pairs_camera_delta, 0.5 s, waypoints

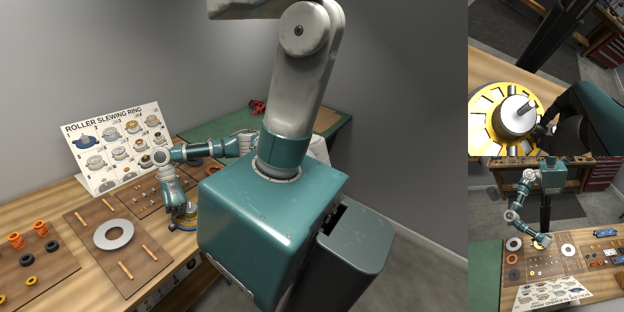R -204 212 903, -10 82 57, 54 52 -66, 2, tips 15 34 124, 16 59 125, 7 43 68, -10 41 60, -21 41 55. Base. Camera 757, 11 -82 -57

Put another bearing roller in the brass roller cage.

position x=-3 y=+7 z=+6 grip=-2 thumb thumb_x=+0 thumb_y=+5 thumb_z=-1 index index_x=+1 index_y=-4 index_z=-1 middle middle_x=+0 middle_y=+1 middle_z=-1 ring ring_x=+0 ring_y=+0 ring_z=+0 little little_x=+0 little_y=+0 little_z=+0 | base forward=+0 left=+0 turn_left=+0.0
